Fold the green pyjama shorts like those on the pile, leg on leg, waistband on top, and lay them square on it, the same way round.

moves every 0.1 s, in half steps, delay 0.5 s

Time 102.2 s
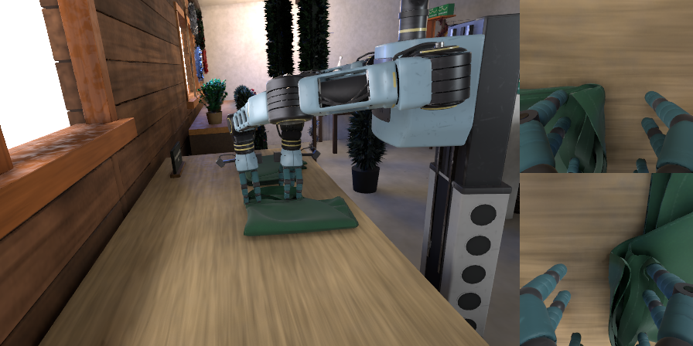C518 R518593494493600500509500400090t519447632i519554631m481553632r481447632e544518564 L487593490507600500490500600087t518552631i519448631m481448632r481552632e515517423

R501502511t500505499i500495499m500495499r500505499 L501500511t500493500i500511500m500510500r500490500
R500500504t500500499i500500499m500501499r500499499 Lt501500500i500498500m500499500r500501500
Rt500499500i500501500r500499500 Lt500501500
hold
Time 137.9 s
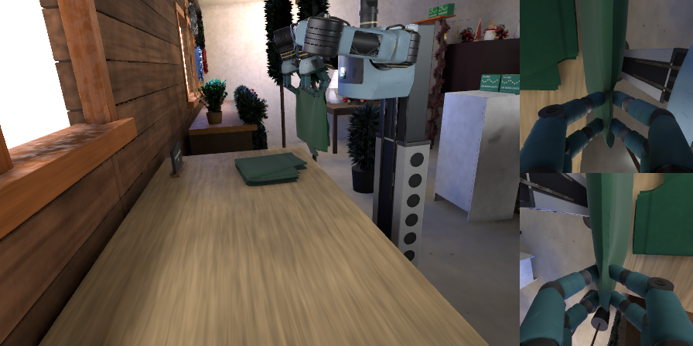C518 R540526605525597507406526476002t518489629i519508628m481510628r481488629e544480675 L552526556525597506593474524003t519511629i519492628m481490629r481510628e542483477

hold
hold
hold
hold
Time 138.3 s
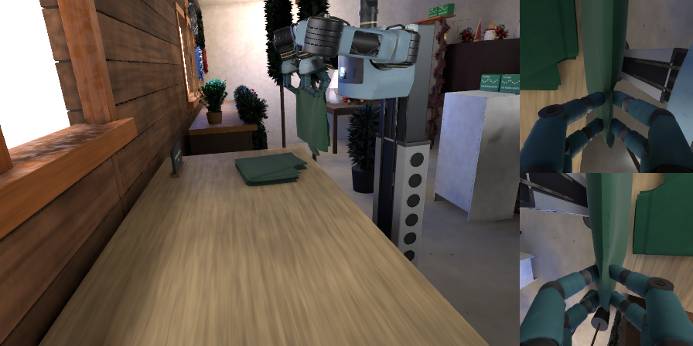C518 R540526605525597507406526476002t518489629i519508628m481510628r481488629e544480675 L552526556525597506593474524003t519511629i519492628m481490629r481510628e542483477

hold
hold
R502502499 L504504498
R502516499e500518500 L504516498e500518500
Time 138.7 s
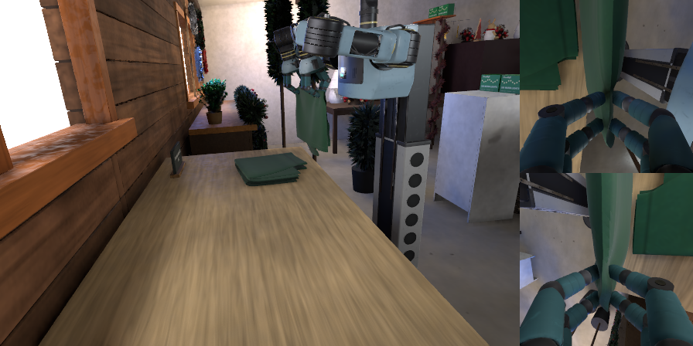C518 R540526605525597507406526476002t518489629i519508628m481510628r481488629e544480675 L552526556525597506593474524003t519511629i519492628m481490629r481510628e542483477

R504534498e500536500 L504534498e500538500
R504552498e500554500 L501552497e500554500
R502558499e500560500 L501558497e500560500
R502554499e500558500 L501556497e500558500
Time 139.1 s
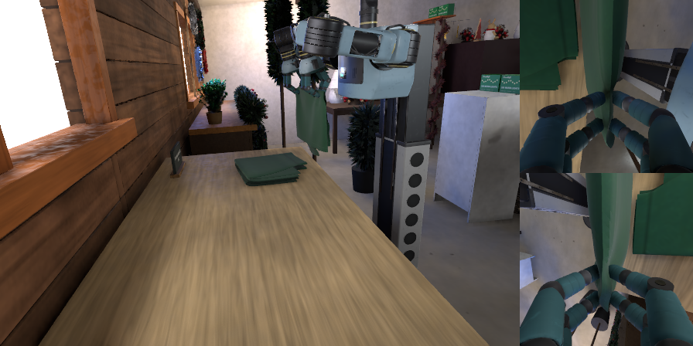C518 R540526605525597507406526476002t518489629i519508628m481510628r481488629e544480675 L552526556525597506593474524003t519511629i519492628m481490629r481510628e542483477

R502540499e500546500 L504542498e500546500
R504522498
hold
hold
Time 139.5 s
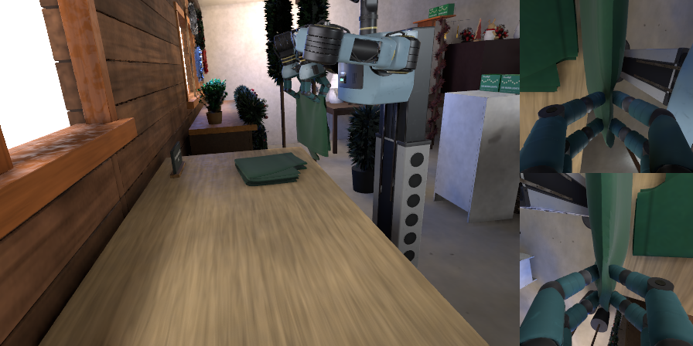C518 R540532605525597507406526476002t518489629i519508628m481510628r481488629e544484675 L552532556525597506593474524003t519511629i519492628m481490629r481510628e542488477

hold
hold
hold
hold
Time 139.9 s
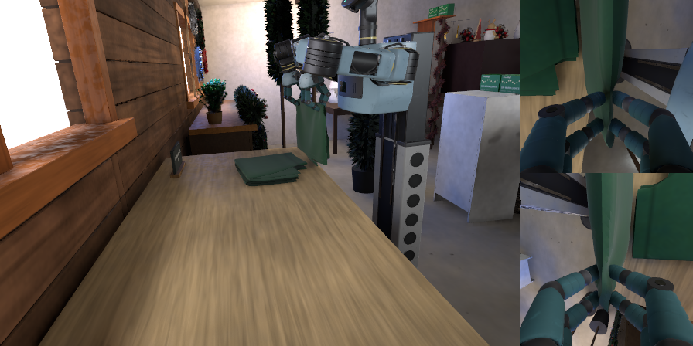C518 R539538605525597507406526476002t518489629i519508628m481510628r481488629e544492675 L552538556525597506593474524003t519511629i519492628m481490629r481510628e542496477

hold
hold
hold
hold
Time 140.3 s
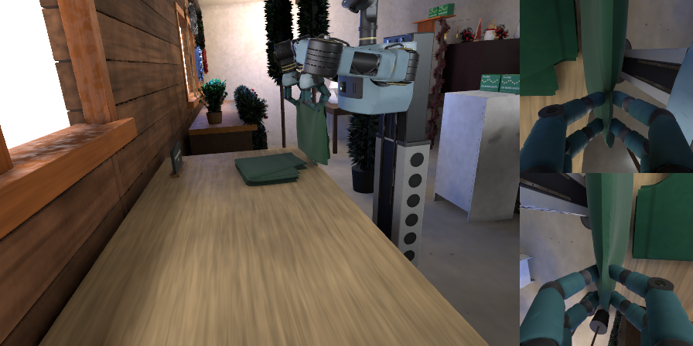C518 R540538605525597507406526476002t518489629i519508628m481510628r481488629e544492675 L552538556525597506593474524003t519511629i519492628m481490629r481510628e542496477

hold
hold
hold
hold
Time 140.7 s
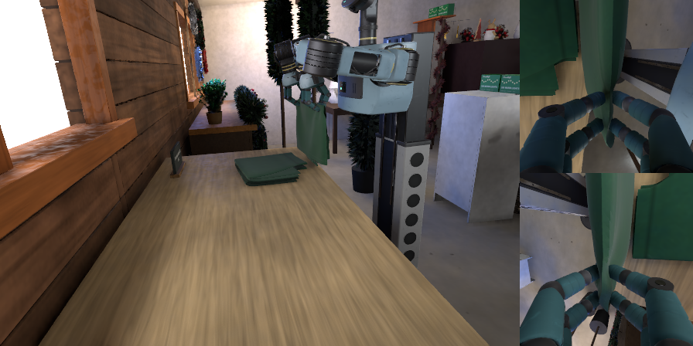C518 R540538605525597507406526476002t518489629i519508628m481510628r481488629e544492675 L552538556525597506593474524003t519511629i519492628m481490629r481510628e542496477

hold
hold
hold
hold
hold
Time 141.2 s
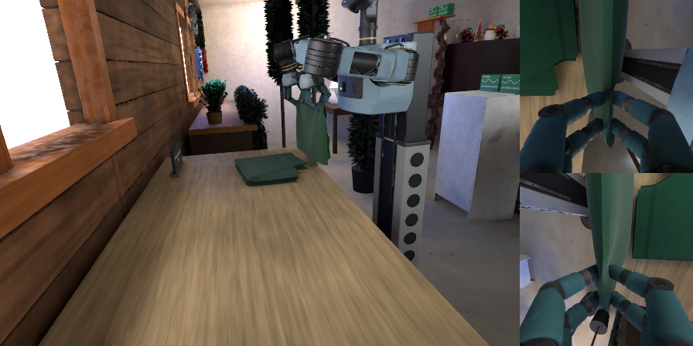C518 R540538605525597507406526476002t518489629i519508628m481510628r481488629e544492675 L552538556525597506593474524003t519511629i519492628m481490629r481510628e542496477

hold
R502502499 L501502497
R499506498 L498506496
R495512498 L496512496
R490518498 L491518496
R487524496 L488526495
R482530496 L484532495
R477534494500500500500 L479536493
R473536491 L473536491
R469536491 L470536488
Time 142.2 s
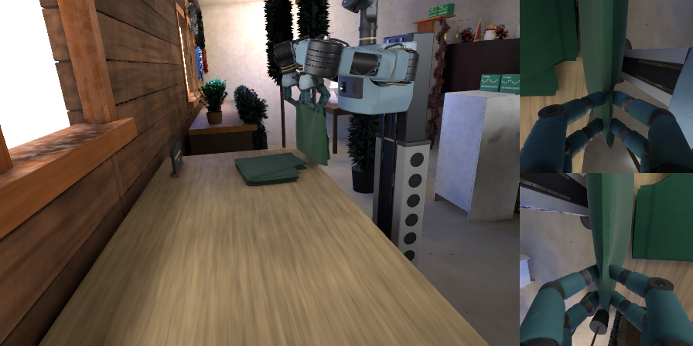C518 R539539605525597507406526476002t518489629i519508628m481510628r481488629e544492675 L552539556525597506593474524003t519511629i519492628m481490629r481510628e542496477

R465536488 L466534486
R462530487 L463530485
R460526487500500500500 L462526486
R458520487 L459522485502500499500
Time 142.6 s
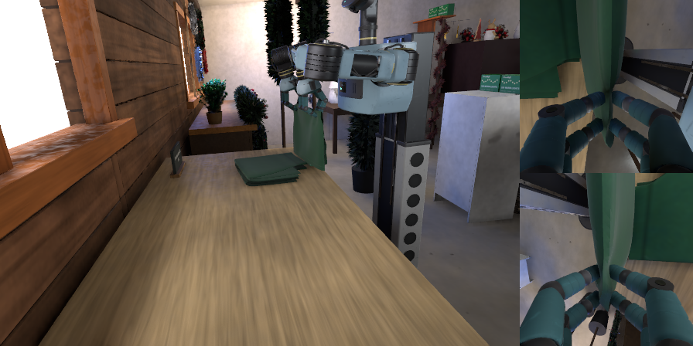C518 R536544605525597507406526476002t518489629i519508628m481510628r481488629e542494675 L549544556526596506593474524003t519511629i519492628m481490629r481510628e542499476

R458518487 L457518486
R455514487500500500500 L454514485
R457512486499500498500 L456512484500500500500
R455512487e478492473 L457512486499500498500
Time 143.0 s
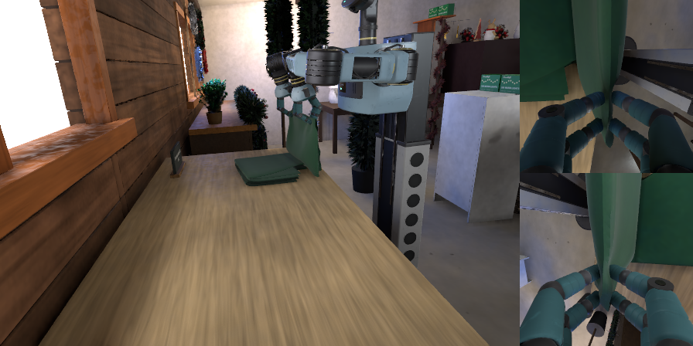C518 R531550603525596507407526476002t518489629i519508628m481510628r481488629e539495672 L543550554526596506593473524003t519511629i519492628m481490629r481510628e543502475

R458512487501500497500e476498474 L457514486
R458514487e476500474 L457514486501502497500
R458516487e476504474 L457516486
R458520487500502500500e477506471 L457520486501500497500
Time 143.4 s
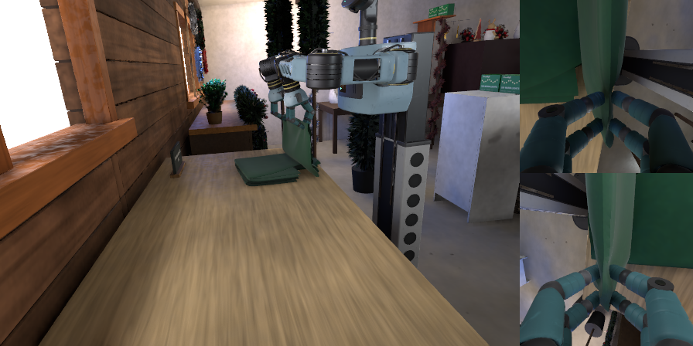C518 R524553601526596507407527476002t518489629i519508628m481510628r481488629e535496669 L536553552527596507593472524003t519511629i519492628m481490629r481510628e543504475

R455522487501502497500e476506470 L457522486
R455524487e475508468 L457526486501500497500
R455528487501500497500e473510464 L456528484
R453532486e477508467 L454534485
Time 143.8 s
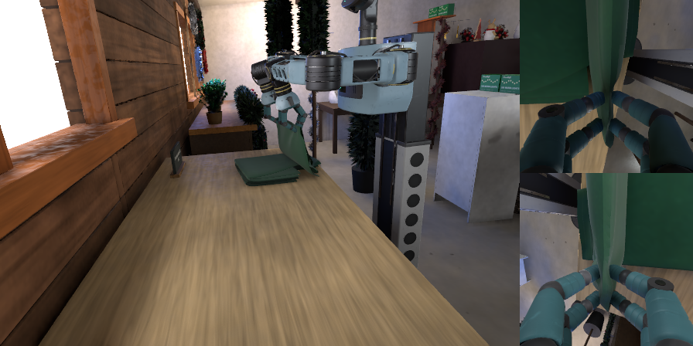C518 R516555599528596508408529476002t518489629i519508628m481510628r481488629e531495665 L529555550528596507593471524003t519511629i519492628m481490629r481510628e542505475

R453536486 L452536484502500499500
R451538487500500500500 L452540484
R453540486 L452540484502500499500
R453540487499500498500 L454540485
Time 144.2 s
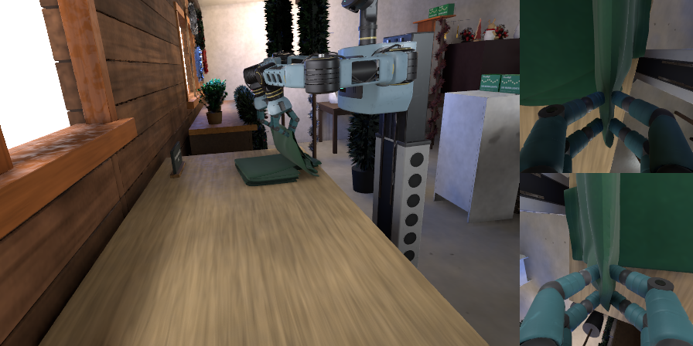C518 R509559598530595508408531476002t518489629i519508628m481510628r481489629e528496661 L522559548530595507592469524003t519512629i519492628m481490629r481510628e542507477

R455538487 L457538486500502500500
R461534488 L462534487500500500500
R468530489500500500500 L468530489501500497500
R476522492502500499500 L476524492
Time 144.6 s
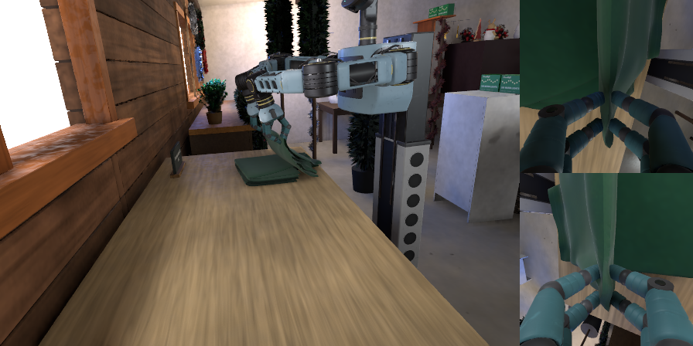C518 R501565595531595508408532476002t518489629i519508628m481510628r481489629e524498655 L514565546531595508592468524003t519512629i519492628m481490629r481510628e541510479

R484516495 L483516493
R491508496
hold
L501500497
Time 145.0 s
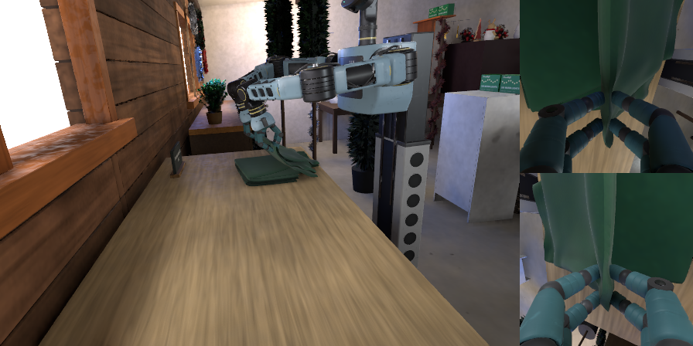C518 R494571594532594508409533476002t518489629i519508628m481510628r481489629e520501649 L507571544532594508591467524003t519512629i519492628m481490629r481510628e540513482

hold
hold
hold
hold
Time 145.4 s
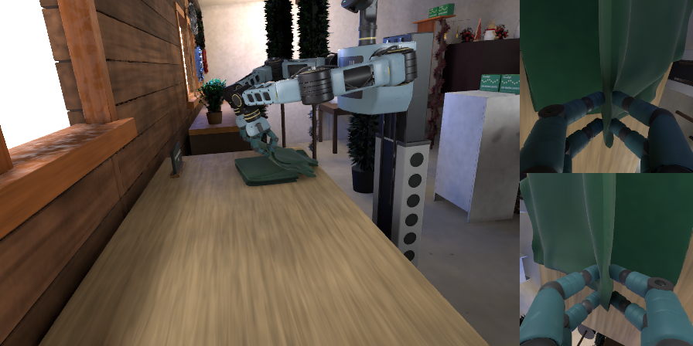C518 R491575593533594509409534476002t518489629i519508628m481509628r481489629e519503646 L503575543534594508591465524003t519512629i519492628m481491629r481510628e539514485

R497502499 L496502497
R489508496 L490508494
R479516493 L479516493
R469522491 L468524489
R461528488 L461528488
R456530488498502501500 L457530486
R458532487 L458530487501502502500
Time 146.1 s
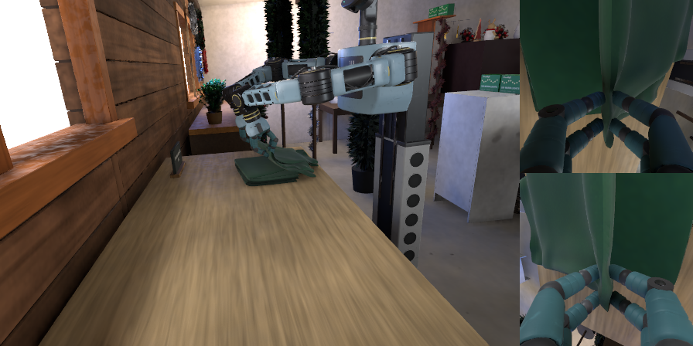C518 R490575592533594509409534476002t518489629i519508628m481510628r481489629e519503645 L503575543533594508591466524003t519512629i519492628m481491629r481510628e539514485

R461528488 L462528486
R466526490 L465526488
R471520492 L470522490
R479516493 L479518493
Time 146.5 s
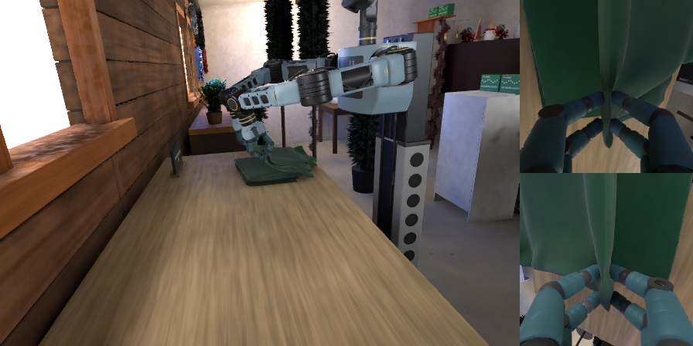C518 R486578591533594509409535476002t518489629i519508628m481509628r481489629e517506641 L498578542534594508591465524003t519512629i519492628m481491629r481510628e539516488

R484512495 L486512494
R489508496 L490508494
R492506497 L493506495
R496502497500500500500
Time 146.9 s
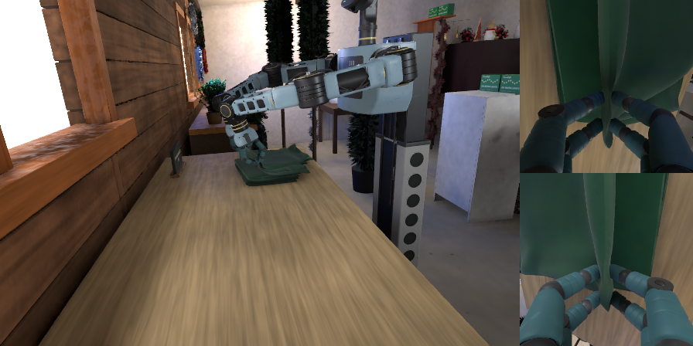C518 R479583589534594508409535477002t518489629i519508628m481510628r481489629e515510634 L492583540534594509591465523003t519512629i519492628m481491629r481510628e538518495

hold
hold
L504498498
hold
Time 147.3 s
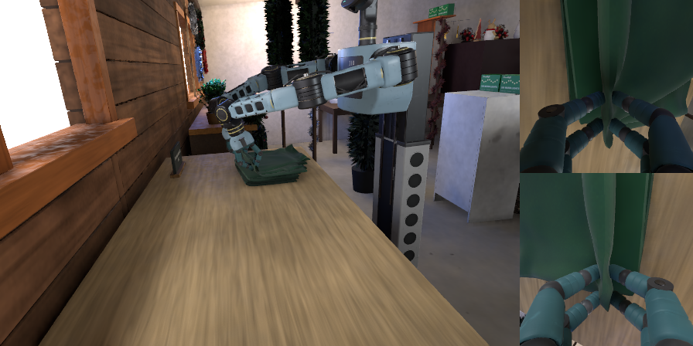C518 R475586588533594508409534477002t518489629i519508628m481510628r481489629e515512630 L488586539533594509591465523003t519512629i519492628m481491629r481510628e537519500

hold
hold
R500500500
L501500497
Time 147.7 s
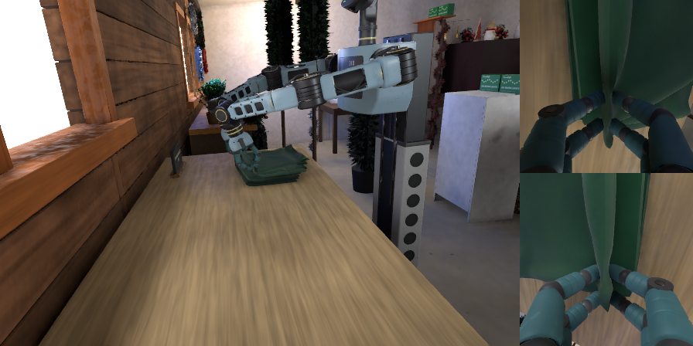C518 R475586588534594508409535476002t518489629i519508628m481510628r481489629e515512629 L487586539533594509591466523003t519512629i519492628m481490629r481510628e537519502

R495502498 L498502496
R494504496501500502500 L496504496
R492504497 L494504496500500500500
R492504497 L494504496
R493504499 L496502496
R495504498 L498502496
L500500496
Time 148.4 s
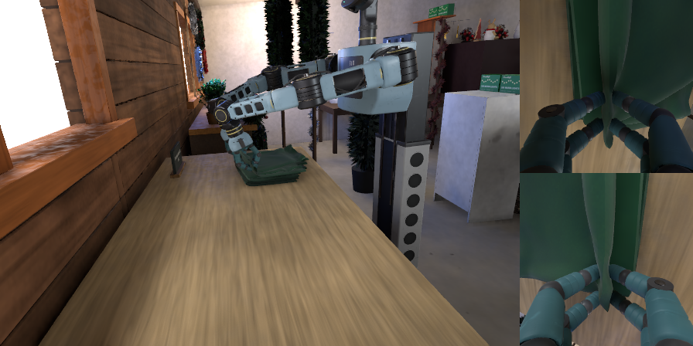C518 R474586588534594508409535476002t518489629i519508628m481510628r481489629e515512628 L487587539533594509591466523003t519512629i519492628m481490629r481510628e537519502

L501500497
hold
hold
hold
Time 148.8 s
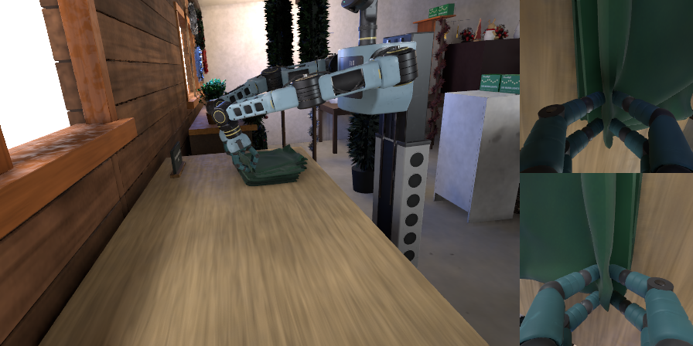C518 R473587588533594509409534476002t518489629i519508628m481510628r481489629e515513626 L485587538533594509591465523003t519512629i519492628m481490629r481510628e537520506

hold
R501500497t500515493i500478488m500476487r500526486 L503500496500498500500t499484493i500521488m500523487r500477487
R499500498t500506497i500490495m500488495r500514494 L503500496501498502500t499493497i500509496m500511495r500489495
R496500497500500504500t500496501i500505501m500503501r500499500 L500500496500498504500t499503501i500495502m500497501r500503501
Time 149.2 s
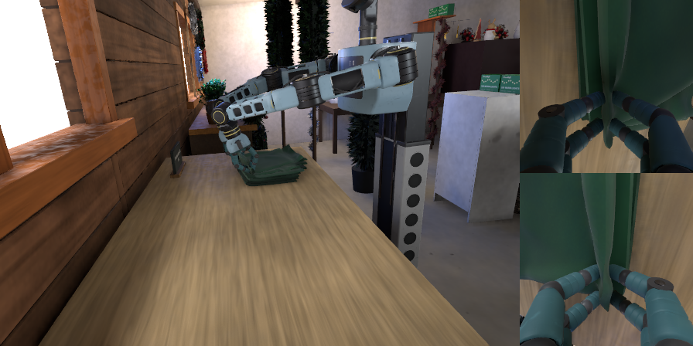C518 R472588588533594509409534476002t518489629i519508628m481510629r481489629e515514625 L485587538533594509591466523003t519512629i519492628m481490629r481510628e537520508

R496498497499500507500t500490502i500513502m500511502r500491501 L497498495497500508500t500509502i500488503m500489502r500511502
R496498497498500510500t500490502i500514503m500512502r500490502e500490509 L497498495496500511500t500510502i500487503m500488502r500512502
R496496497497500513500t500490501i500513502m500512501r500489501 L498496496497500513500t500510502i500487502m500487502r500512502
R497496499496500513500i500507501m500507501 L499496498497500513500t500506501i500493501m500493501r500507501
R496494497496500513500t500495500i500505500m500505500r500494500 L499496498497500513500t500505500i500495500m500495500r500505500
R498496496496500513500t500498500i500502500r500497500 L499496498497500513500t500502499r500503500
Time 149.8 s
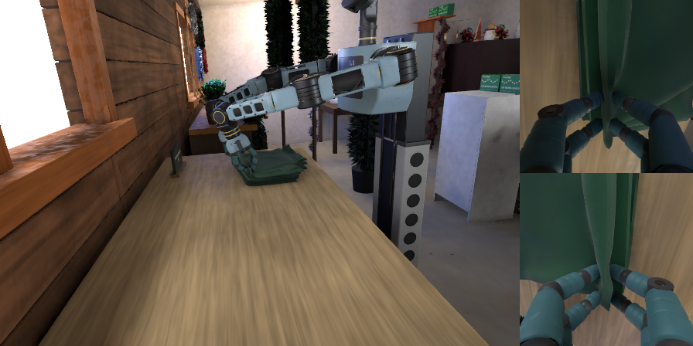C518 R472588587533594509409534476006t518488629i519510629m481511629r481488630e515514624 L485588538533594509591466524006t519512629i519490628m481489629r481511629e537520507

R497496499497500513500t500497500i500503500m500503500r500497500 L499496498497500513500t500503500i500497500m500496500r500504500
R499494498497500513500 L498494496497500513500t500502500
R499492498496500511500t500497500i500503500m500503500r500497500 L498492496497500513500t500503500i500497500m500497500r500503500
R499488498496500511500 L501488497498500510500
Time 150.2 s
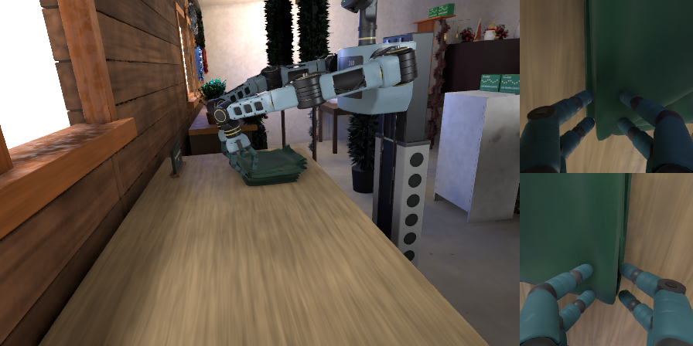C518 R470588587527596508407528476032t518476631i519524631m481524631r481477631e515512627 L483588538527596507593472525031t519524632i519476631m481476631r481523631e537519502

R499484498497500508500 L501482497497500508500
R500474500499500507500 L502474499499500507500
R502466499498500505500 L502468499499500507500
R503470501 L504472498
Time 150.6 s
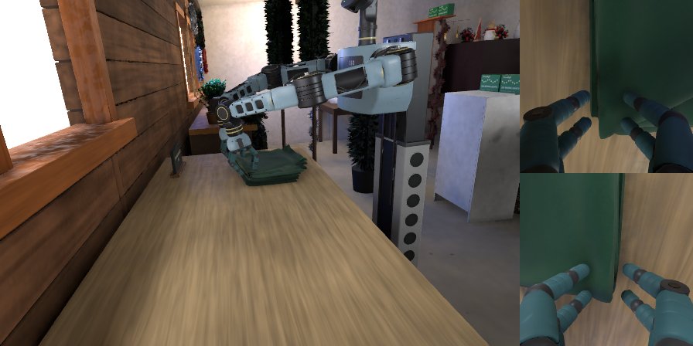C518 R469587587520598506405521475038t518472631i519527631m481527631r481473631e515510631 L482587537520598505594479525037t519527631i519473631m481473631r481527631e537518498

L504482498
hold
hold
hold
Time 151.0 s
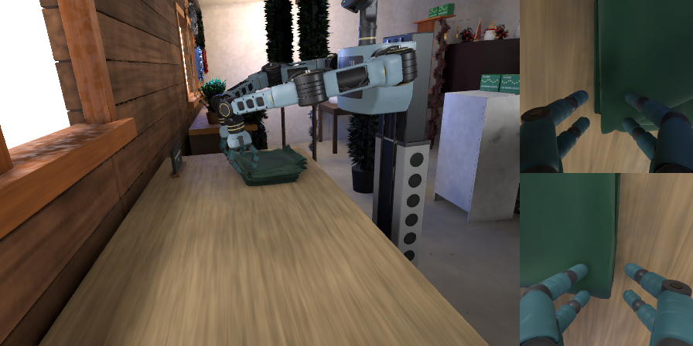C518 R469585587515599504404516475042t518471631i519529631m481529631r481471631e515509634 L482585537515599504595484525041t519529631i519471631m481471631r481529631e538516494

hold
R504498498
R504498496 L505498497
hold
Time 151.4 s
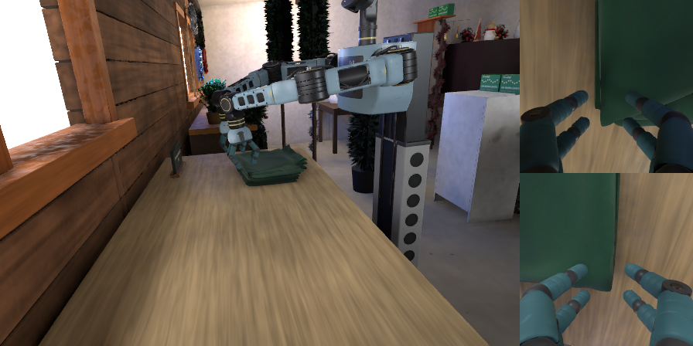C518 R469582587514599504404514475042t518471631i519529631m481529631r481471631e516507635 L482582537513599504596487525042t519529631i519471631m481471631r481529631e538514492

hold
hold
hold
R504492500501494502500 L504492498500496500500
R504484500499488503500t500496500i500504500m500504500r500496500 L504486496499490503500t500504500i500496500m500496500r500504500
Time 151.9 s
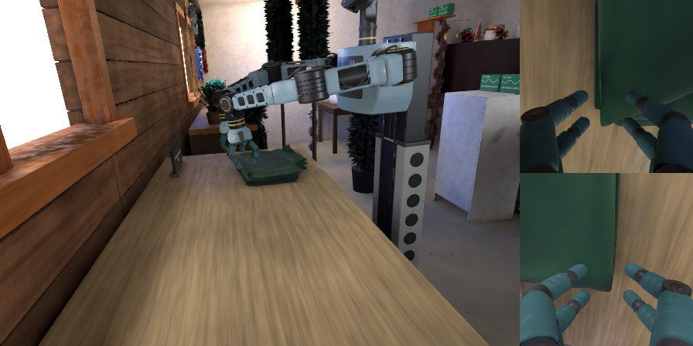C518 R469582586514599504404514475042t518471631i519529631m481529631r481471631e516507635 L482582537513599504596486525042t519529631i519471631m481471631r481529631e538514492

R507470501499484503500 L507472492499486503500
R510458502499482503500t500495500i500506500m500506500r500494500 L507460487499484503500t500505500i500494500m500494500r500506500
R516444501499480503500t500496500e504466513 L512446483499484503500t500504500r500505500
R521434501499480503500t500495500i500506500m500506500r500494500 L514438479499484503500t500505500i500494500m500494500r500506500
R526426498499480503500 L516432474499484503500t500504500r500505500
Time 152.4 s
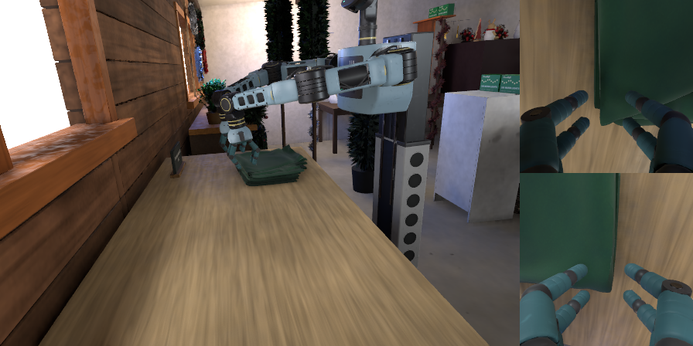C518 R469582586514599504404514475042t518471631i519529631m481529631r481471631e516507635 L482581537513599504596486526042t519529631i519471631m481471631r481529631e538514492

R532422497499480503500t500495500i500506500m500506500r500494500 L520428468498482501500t500505500i500494500m500494500r500506500
R542420495499472503500 L521428462498474501500t500504500
R550420493498464501500t500495500i500506500m500505500r500495500 L525430456498466501500t500505500i500494500m500494500r500505500e521460449
R559422488498456501500t500496500m500504500r500496500 L529432450496458502500t500504500r500504500
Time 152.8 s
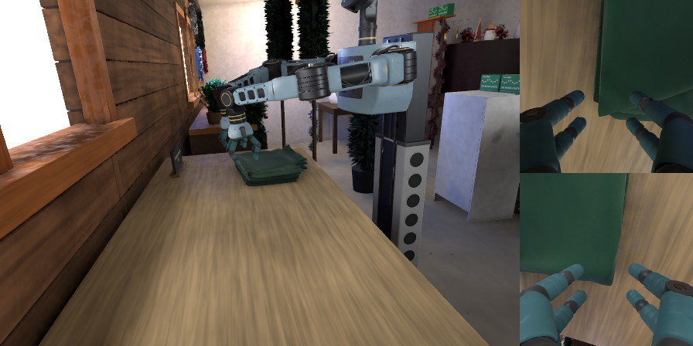C518 R470576586511599504407512466052t518466631i519534631m481534631r481466631e516504638 L483576535511599504594488533052t519534631i519466631m481466631r481534631e538512488

R566424485498454501500t500495500i500506500m500506500r500494500 L533436445496454502500t500505500i500494500m500494500r500506500
R572426482496452502500t500496500 L535440440496452500500t500504500
R577428479496452500500t500495500i500505500m500506500r500494500e515466517 L534442438496452500500t500505500i500494500m500494500r500506500
R581432479497452499500t500496500i500504500 L535446436497452499500t500504500
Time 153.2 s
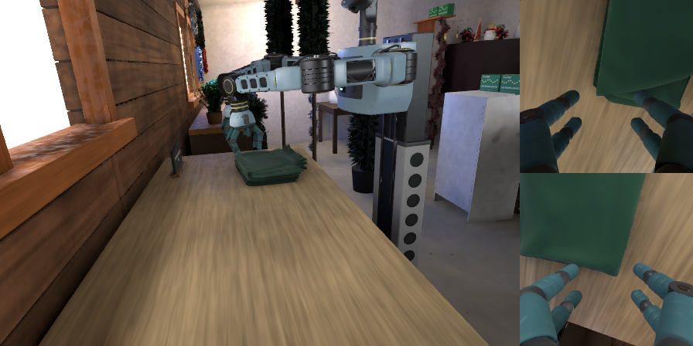C518 R474564586509600505411510455063t518460631i519540631m481540631r481460631e518497642 L485565531509599504590490543063t519540631i519460631m481460631r481540631e540506481

R583436479497452499500t500494500i500506500m500506500r500494500 L537450435497452499500t500506500i500494500m500494500r500506500
R585440478497452499500 L538454434496452500500t500504500
R585442478497452499500t500494500i500506500m500506500r500494500 L538456434496452502500t500505500i500494500m500494500r500506500
R585446478497452499500 L537460435496452502500m500496500
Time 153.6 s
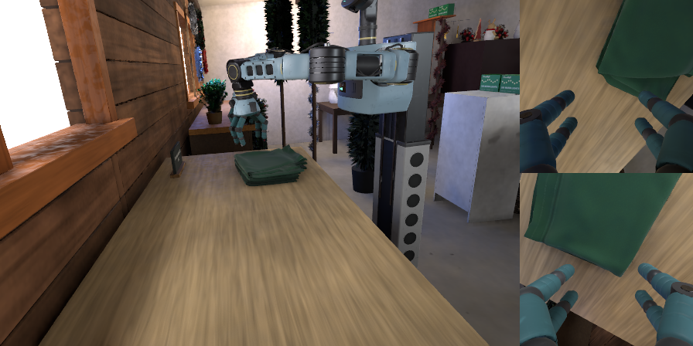C518 R484552584506600505425508434074t518455631i519545631m481545631r481455631e521492647 L489555523507600505577492563074t519545631i519455631m481455631r481545631e545500471

R582450477497452499500t500495500i500506500m500506500r500494500 L536464437496452502500t500505500i500495500m500494500r500506500
R580456478497452499500 L533468441496452500500m500496500
R576460478497452499500t500495500i500506500m500505500r500494500 L532472444496452500500t500506500i500495500m500495500r500506500
R569464481496452500500r500496500e504480491 L530476449496452500500r500504500
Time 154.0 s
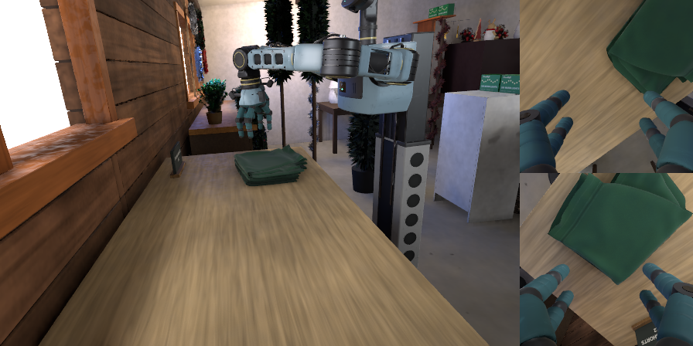C518 R496542581504600504445506417086t518449631i519551632m481551631r481449631e523487649 L495547513505600505558493581086t519551631i519449632m481449631r481551631e552497462

R563468482496450500500t500495500i500505500m500505500r500495500 L526478453496452500500t500505500i500494500m500495500r500505500
R555474484496450500500 L523482462496452500500
R547478487498452501500t500495500i500505500m500506500r500495500 L520486468496452502500t500505500i500495500m500494500r500505500
R536484491498452501500m500504500 L515490477496452502500m500496500
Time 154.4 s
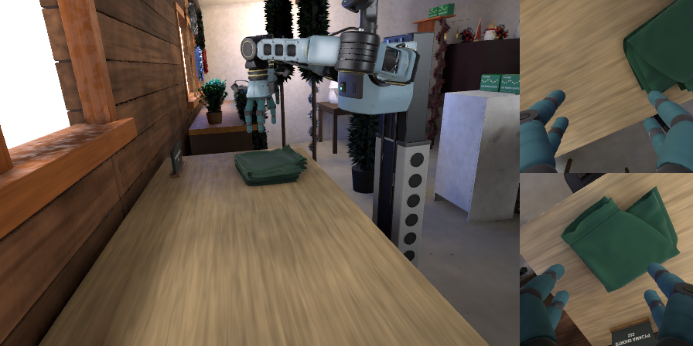C518 R509534577502600504468504405098t518443631i519557632m481557631r481443631e524484650 L500541502502600504535496594096t519557631i519444632m481443631r481557631e559495454

R524488495498454501500 L510492484496454502500
R514494497497466499500 L507494492498468501500
hold
hold
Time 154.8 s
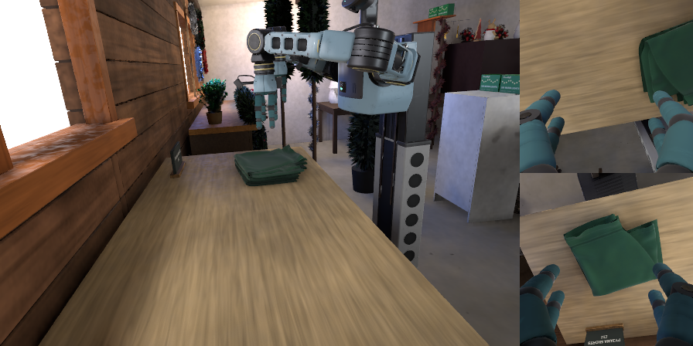C518 R519528574500600502494502400109t518437631i519562631m481562631r481438631e525481649 L504537494501600502509498600108t519563631i519437631m481438631r481563631e565494449

hold
hold
hold
hold
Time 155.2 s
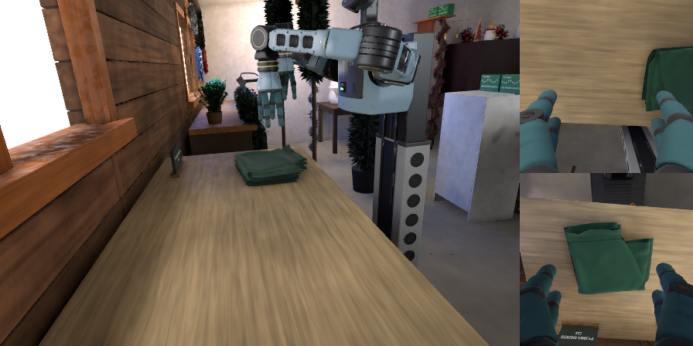C518 R523526572499600501519501402112t518434631i519566631m481566631r481434631e524481648 L506536491500600500484500599111t519566631i519434631m481434631r481566631e568494448

hold
R502500504 L502500504
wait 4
R504508503500500496500t501503501i500496501m500496501r500504501
R503518505503500492500t501509503i500487504m500487504r500513504
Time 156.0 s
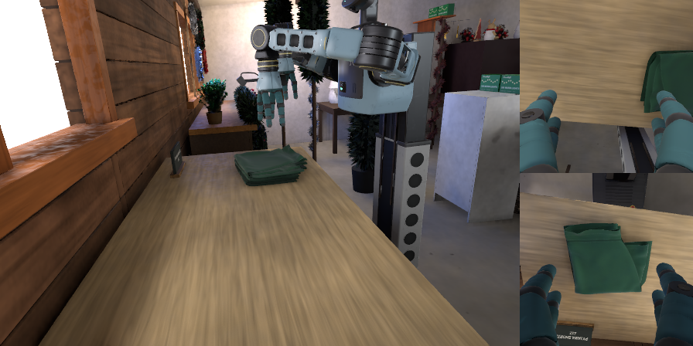C518 R524526572500600500522500403112t518434631i519566631m481566631r481434631e524482648 L506536491500600500482500598111t519566631i519434631m481434631r481566631e568493448

R504538509503498487500t500503501i500495501m500495501r500505501
R506554513504498485500t500509502i500486503m500486503r500514503
R511572517504498485500t500498499i500504499m500503499r500497499e495532512
R513586521504498485500t500505501i500492502m500492502r500508502
R514600524504498485500t500498498i500505497m500505497r500495497
R515608526504498485500t500502500i500497500m500497500r500503500
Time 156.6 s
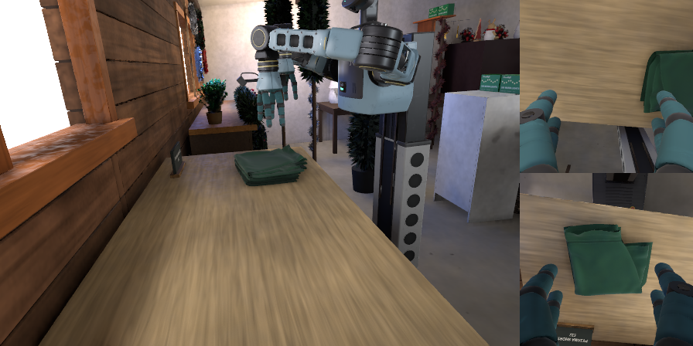C518 R524527573502600501522500403109t519437632i519562633m481563632r481438632e524483648 L506536491500600500482500598111t519566631i519434631m481434631r481566631e568494448

R516612528504498485500t500498498i500506497m500505497r500495497
R516612528504498485500t500501500i500499500m500499500r500501500
R515610526502498486500t500509502i500486502m500486502r500514502e500546513
R514604524502500486500t500501499i500500498m500500498r500500498e500544509
